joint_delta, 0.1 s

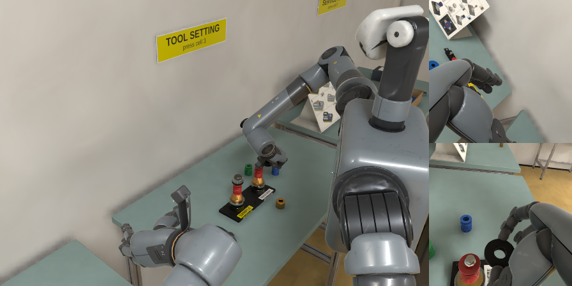R joints 53 93 -88 114 -122 87 10, 348 -470 1002, 31 -29 -91, -74 -67 -4, 22, tips 18 20 107, 26 72 109, 6 45 65, -13 42 58. L joints -17 49 36 129 -92 67 -103, 443 259 1309, 32 -90 -30, -80 -43 42, 96, tips 17 13 122, 29 -106 123, 6 -107 125, -18 -107 121. Torso joints 833. Base. Camera 166 764 1807, 26 -83 -50, -95 -31 1

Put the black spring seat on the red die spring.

R505478507454501501476485t501502499i500495499m500500500r500500499 L501501499499499500500500 B500500500
